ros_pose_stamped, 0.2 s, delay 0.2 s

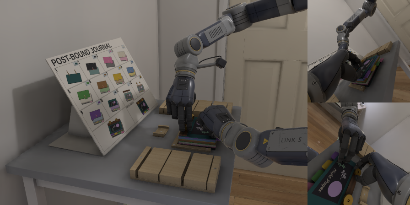R 442 40 54, 0 -1 -100, -4 100 -1, 16, tips 9 29 124, 25 57 126, 7 62 125, -10 40 60, -21 40 55. L 369 48 55, 40 -60 -69, -38 58 -72, 10, tips 14 -35 123, 23 -61 125, 6 -60 125, -10 -40 66, -21 -39 60. Base. Camera 281 813 414, 30 -89 -34, -95 -31 -3
right_pose: {position: {x: 0.4417, y: 0.0395, z: 0.0542}, orientation: {x: 0.021, y: -1.000, z: 0.003, w: 0.001}}
right_gripper: {position: 0.0159}
right_thumb: {thumb_x: 0.0094, thumb_y: 0.0287, thumb_z: 0.1240}
right_index: {index_x: 0.0248, index_y: 0.0569, index_z: 0.1257}
right_middle: {middle_x: 0.0072, middle_y: 0.0623, middle_z: 0.1254}
right_ring: {ring_x: -0.0098, ring_y: 0.0399, ring_z: 0.0603}
right_little: {little_x: -0.0210, little_y: 0.0399, little_z: 0.0545}
left_pose: {position: {x: 0.3687, y: 0.0480, z: 0.0548}, orientation: {x: -0.266, y: 0.881, z: -0.374, w: 0.112}}
left_gripper: {position: 0.0104}
left_thumb: {thumb_x: 0.0135, thumb_y: -0.0351, thumb_z: 0.1232}
left_index: {index_x: 0.0234, index_y: -0.0607, index_z: 0.1255}
left_middle: {middle_x: 0.0063, middle_y: -0.0604, middle_z: 0.1251}
left_ring: {ring_x: -0.0098, ring_y: -0.0401, ring_z: 0.0663}
left_little: {little_x: -0.0212, little_y: -0.0393, little_z: 0.0596}
base: {forward: 0.0000, left: 0.0000, turn_left: 0.000}

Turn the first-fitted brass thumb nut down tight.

right_pose: {position: {x: 0.4447, y: 0.0392, z: 0.0528}, orientation: {x: -0.196, y: -0.981, z: 0.002, w: 0.001}}
right_gripper: {position: 0.0002}
right_thumb: {thumb_x: 0.0199, thumb_y: 0.0537, thumb_z: 0.1151}
right_index: {index_x: 0.0214, index_y: 0.0458, index_z: 0.1214}
right_middle: {middle_x: 0.0058, middle_y: 0.0472, middle_z: 0.1194}
right_ring: {ring_x: -0.0098, ring_y: 0.0411, ring_z: 0.0575}
right_little: {little_x: -0.0211, little_y: 0.0404, little_z: 0.0523}
left_pose: {position: {x: 0.3689, y: 0.0503, z: 0.0460}, orientation: {x: -0.268, y: 0.884, z: -0.367, w: 0.110}}
left_gripper: {position: 0.0366}
left_thumb: {thumb_x: 0.0167, thumb_y: -0.0091, thumb_z: 0.1262}
left_index: {index_x: 0.0237, index_y: -0.0604, index_z: 0.1260}
left_middle: {middle_x: 0.0063, middle_y: -0.0608, middle_z: 0.1257}
left_ring: {ring_x: -0.0099, ring_y: -0.0402, ring_z: 0.0656}
left_little: {little_x: -0.0208, little_y: -0.0390, little_z: 0.0603}
base: {forward: 0.0001, left: 0.0000, turn_left: 0.000}
